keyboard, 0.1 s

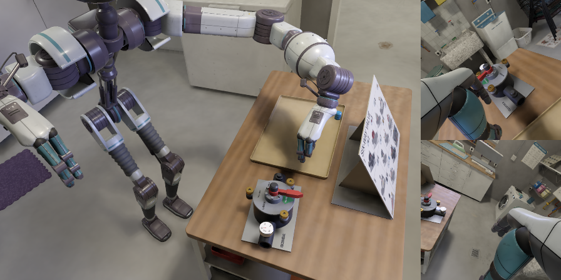R -409 502 491, 0 100 0, 77 0 -64, 119, tips 21 -14 152, 30 130 154, 6 130 155. L 230 834 766, 0 100 -1, 56 1 83, 33, tips 22 -22 153, 21 -95 155, 9 -54 93. Base. Camera 1795, -8 69 72, 99 12 0

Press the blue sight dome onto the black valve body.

L> d13 f4 w19 q1 x1
